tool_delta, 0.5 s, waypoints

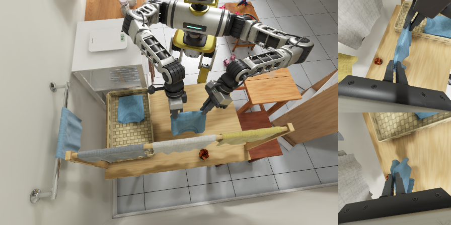R 26 644 263, 5 95 -30, -12 31 94, 7. L 148 641 280, -43 83 -36, -27 27 93, 8. Base. Camera 885, 0 92 39, 100 0 0

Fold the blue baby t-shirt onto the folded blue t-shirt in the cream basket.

R566505480498499500499 L565516514498499501501 B500500500
